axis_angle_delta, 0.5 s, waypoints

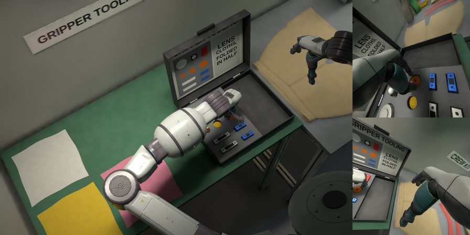R 705 -201 328, 0 0 -100, 100 0 0, 119, tips 21 -14 152, 30 130 154, 6 130 155. L 730 50 70, 1 -1 -100, -74 68 -2, 13, tips 22 -34 154, 23 -82 155, 9 -54 92. Base. Camera -17 433 1490, 48 -10 -87, -27 -96 -4

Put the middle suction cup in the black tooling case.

right position: 0.0 0.0 0.0
left position: -1.2 3.7 4.3; gripper: 1.3; thumb: 0.0 0.0 0.0; index: 0.0 -0.1 0.0; middle: 0.0 0.0 0.0
